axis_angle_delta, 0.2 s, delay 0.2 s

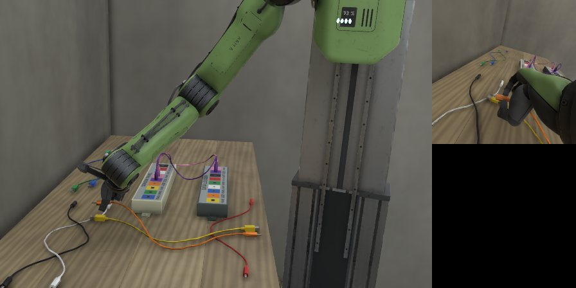R 208 -575 61, -4 -39 -92, -95 -28 16, 1, tips 18 35 106, 20 57 108, 7 45 62, -11 43 55. Base. Camera 1106 57 543, -91 -33 -27, -35 93 4

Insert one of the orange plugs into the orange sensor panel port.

position: -4.3 0.0 6.5; rotation: 0.21 0.87 0.44 19.3; gripper: 0.0; thumb: 0.2 1.8 -1.0; index: 0.2 -1.7 -1.1; middle: 0.0 0.0 0.0; ring: 0.0 0.0 0.0
base: 0.0 0.0 0.0
